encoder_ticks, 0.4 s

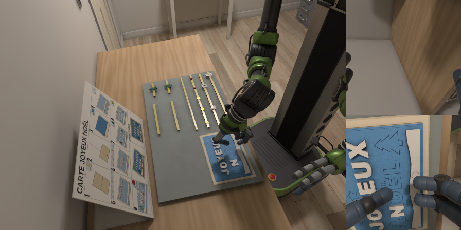R joints -43 25 88 -30 -93 -126, 513 123 48, -9 4 -100, -95 31 9, 23, tips 0 -21 129, 12 19 130, -12 19 130. L joints 35 -10 134 18 -99 -31, 492 370 144, 94 -5 -34, -34 2 -94, 126, tips 0 75 145, 12 -74 147, -12 -74 147. Torso joints 611. Base. Camera 869 469 776, -25 -61 -76, -88 47 -9
1560,2333,3048,1711,985,616,23,0,-21,129,12,19,130,-12,19,130,2448,1930,3577,2256,920,1693,126,0,75,145,12,-74,147,-12,-74,147,611,0,0,2048

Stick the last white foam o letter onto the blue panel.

1637,2169,3294,1709,968,512,23,0,-21,129,12,19,130,-12,19,130,2448,1931,3576,2256,921,1693,126,0,75,145,12,-74,147,-12,-74,147,611,0,0,2048
